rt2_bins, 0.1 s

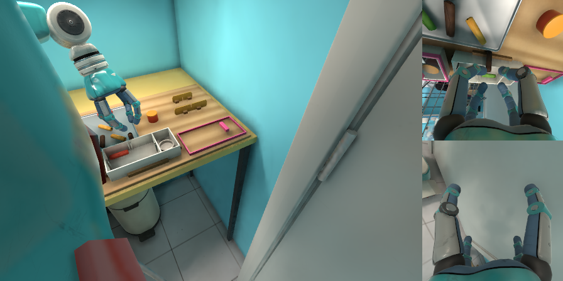R 189 -364 689, 73 16 -66, 38 -91 20, 126, tips 0 -73 123, 72 0 123, 0 72 123, -72 0 123. L 196 488 948, 11 -37 -92, 63 74 -22, 32, tips 0 22 123, 23 0 123, 0 -23 123, -22 0 123. Base. Head 52 43. Camera 127 65 1237, 45 57 -68, 78 -62 0

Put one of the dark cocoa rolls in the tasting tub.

0 128 128 128 128 128 128 0 128 128 128 128 128 128 128 128 128 128 128 128 128 130 125 126 129 124 191 128 128 128 128 128 128 128 128 128 128 128 128 128 128 128 128 128
